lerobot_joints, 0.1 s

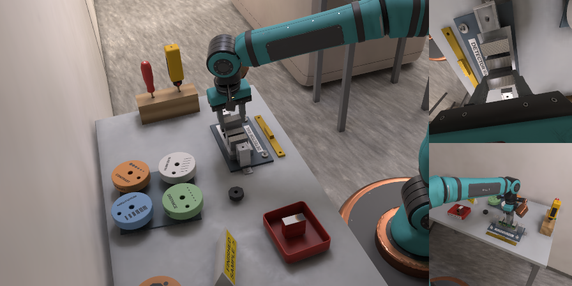R joints 42 -1 105 -8 76 69, 467 -411 920, -10 -9 -99, 94 -33 -6, 49. Camera 1033 424 1672, -40 -66 -63, -81 57 -9
{"j1.pos": 42.3, "j2.pos": -1.1, "j3.pos": 105.4, "j4.pos": -8.0, "j5.pos": 76.2, "j6.pos": 68.7, "grip.pos": 45}

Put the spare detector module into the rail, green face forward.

{"j1.pos": 42.3, "j2.pos": -0.8, "j3.pos": 105.7, "j4.pos": -8.0, "j5.pos": 75.8, "j6.pos": 69.2, "grip.pos": 36}
